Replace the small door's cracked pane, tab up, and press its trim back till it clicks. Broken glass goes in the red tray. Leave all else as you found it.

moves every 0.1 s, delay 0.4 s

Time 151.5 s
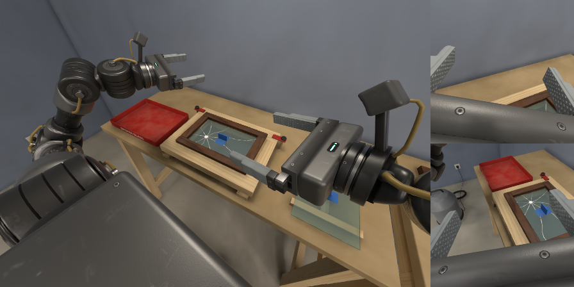C546 R517550302437529572572486568110e624526249 L483551381583507555552521417110e384589331 E538546

hold
B500500498
B500500492
B500500484
B500500476
L502500500 B500500469
R501500499 B500500462
B500500456
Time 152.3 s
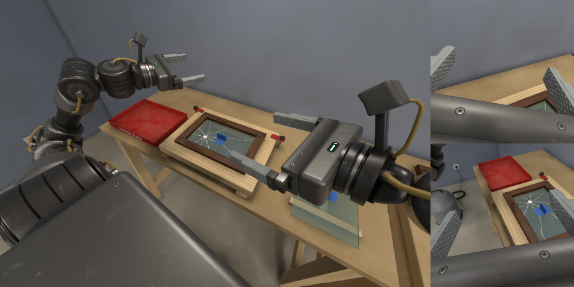C546 R517550302437529572572486568110e624526250 L483551381583507555552521417110e383589330 E538546

L501499499 B500500449
B500500443
B500500437
R502500500 B500500433
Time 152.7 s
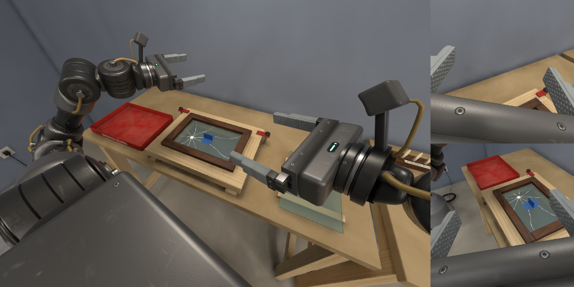C546 R517550302437529572572486568110e623526251 L484551381583507555552521417110e382589329 E538546

L501500500 B500500428
B500500425
B500500422
B500500419
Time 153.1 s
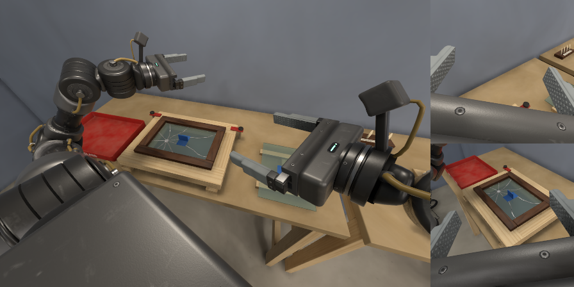C546 R517550302437529572572486568110e624526249 L484551381583507555552521417110e384589331 E538546

B500500417
L501499499 B500500416
B500500416
B500500418
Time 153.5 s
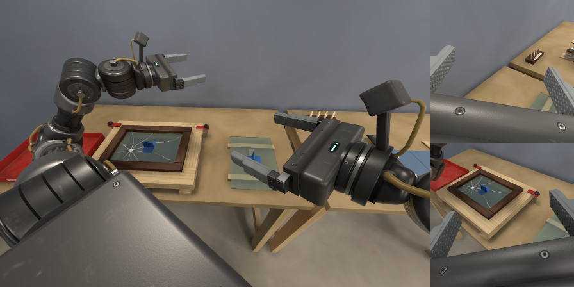C546 R517550302437529572572486568110e624526248 L484551381583507555552521417110e384589331 E538546

B500500418
B500500420
B500500423
B500500426
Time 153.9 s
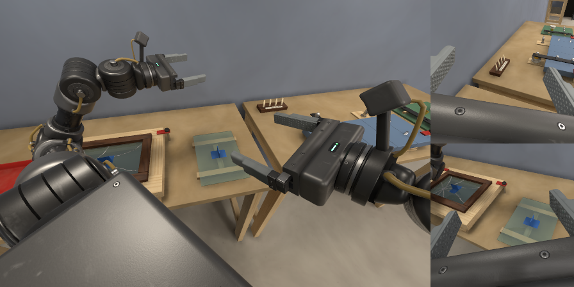C546 R517550302437529572572486568110e623526253 L484551381583507555552521417110e380589328 E538546

B500500430
L499500499 B500500436
B500500440
B500500446
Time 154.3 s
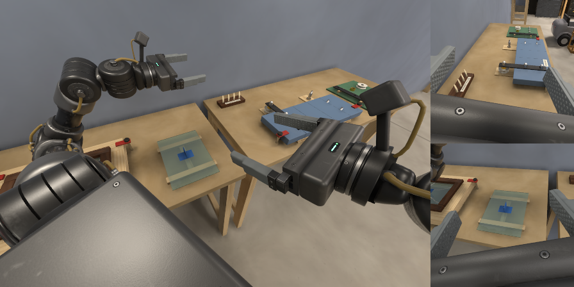C546 R517550302437529572572486568110e623526252 L484551381583507555552521417110e381589328 E538546

B500500452
L499500500 B500500459
B500500466
B500500473
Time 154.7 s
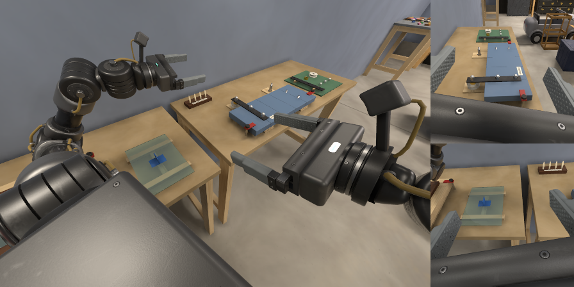C546 R517550302437529572572486568110e623526251 L484551381583507555552521417110e382589329 E538546

R498500500 B500500480
L499499500 B500500488
L498499500 B499500496
B492500500
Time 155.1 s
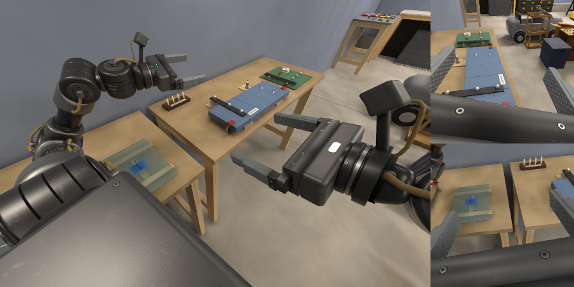C546 R517550302437529572572486568110e623526250 L484551381583507555552521417110e383589330 E538546

B481500501
B468500500
B457500500
B447500500
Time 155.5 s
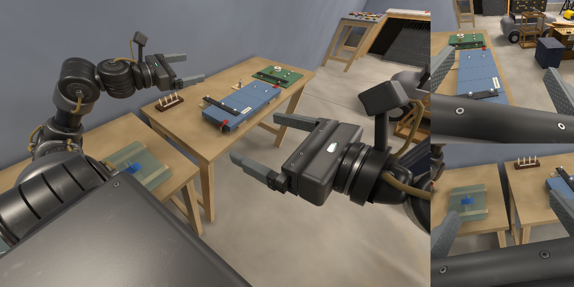C546 R517550302437529572572486568110e623526249 L483551381583507555552521417110e384589331 E538546

B442500500
B437500500
B437500500
B438500500
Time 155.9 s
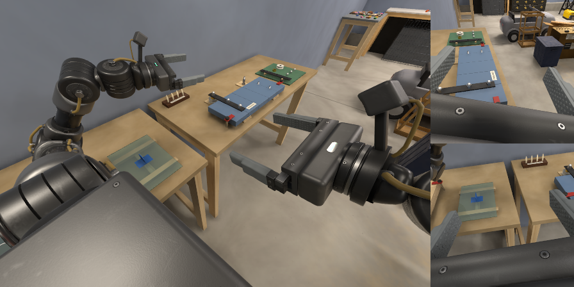C546 R517551302437529572572486568110e623526248 L483551381583507555552521417110e383589330 E538546

B444500500
B452500500
B461500500
B473500500
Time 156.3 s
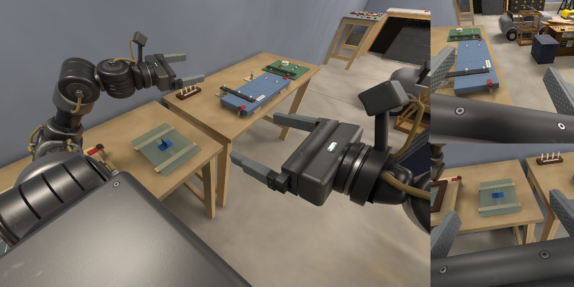C546 R517550302437529572572486568110e626526252 L483551381583507555552521417110e386589333 E538546

B485500500
B496500501
B500500506
B501500514
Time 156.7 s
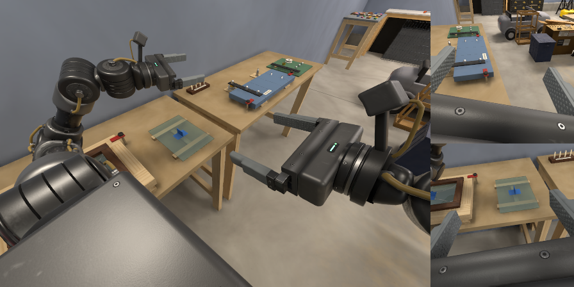C546 R517550302437529573572486568110e625526251 L483550381583507555552521418110e385589333 E538546

B500500521
L497499498 B500500528
R498499499 B500500534
B500500541
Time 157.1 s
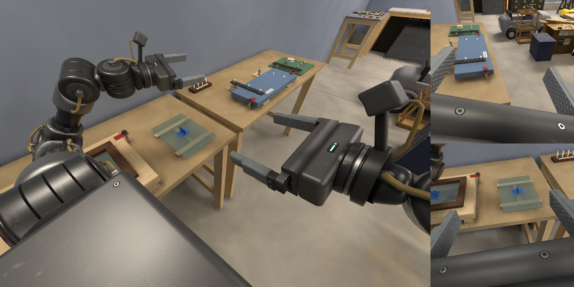C546 R517551302437529572572486568110e623526248 L483551381583507555552521417110e384589331 E538546

B500500547
L499500500 B500500552
B500500557
B500500563
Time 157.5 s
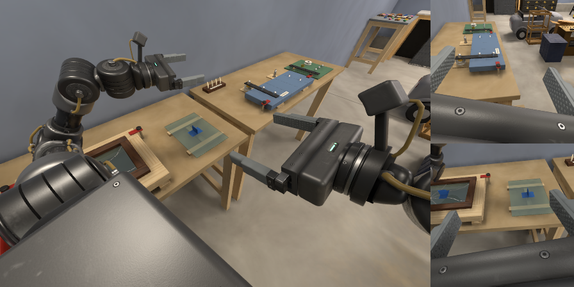C546 R517550302437529572572486568110e624526247 L483550381583507555552521418110e386589333 E538546

R499500500 B500500568
B500500572
L499500500 B500500575
B500500579
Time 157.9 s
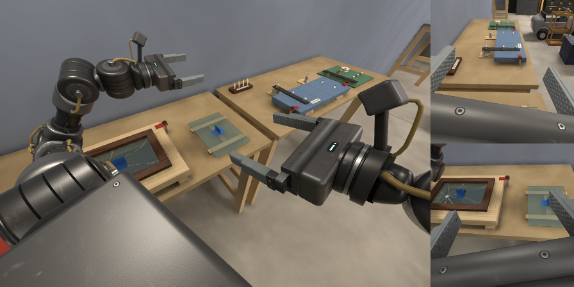C546 R517550302437529572572486568110e624526246 L483551381583507555552521417110e387590333 E538546

L499500499 B500500580
B500500582
B500500584
B500500585
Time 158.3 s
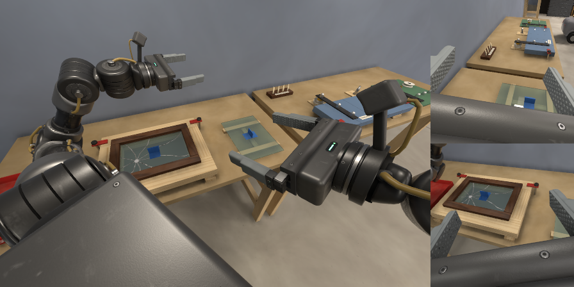C546 R517550302437529572572486568110e623526249 L483551381583507555552521417110e384590330 E538546

B500500585
B500500585
B500500584
B500500580
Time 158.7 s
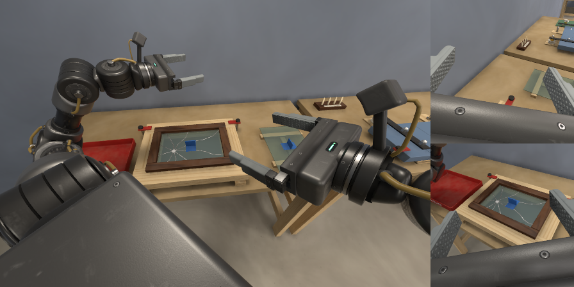C546 R517550302437529572572486568110e624526245 L483551381583507555552521417110e387590334 E538546

B500500579
B500500576
B500500574
B500500568
